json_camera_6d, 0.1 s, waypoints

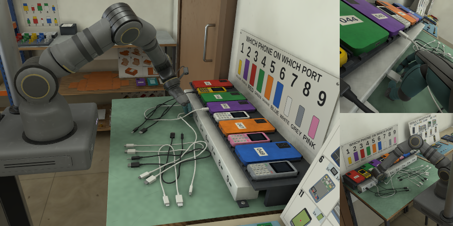R 72 5 1038, 33 79 52, 27 45 -85, 14, tips 14 21 91, 14 57 91, 5 37 62. Base. Camera 502, 1 -89 -46
{"arm": {"position": [0.072, 0.005, 1.038], "rotation": [0.905, -0.421, 0.064, 0.271, 0.451, -0.850], "gripper": 0.014, "thumb": [0.014, 0.021, 0.091], "index": [0.014, 0.057, 0.091], "middle": [0.005, 0.037, 0.062]}, "base": [0.000, 0.000, 0.000]}

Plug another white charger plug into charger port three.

{"arm": {"position": [0.058, 0.008, 1.037], "rotation": [0.918, -0.396, -0.014, 0.185, 0.460, -0.868], "gripper": 0.007, "thumb": [0.015, 0.026, 0.091], "index": [0.015, 0.052, 0.091], "middle": [0.005, 0.037, 0.062]}, "base": [0.000, 0.000, 0.000]}
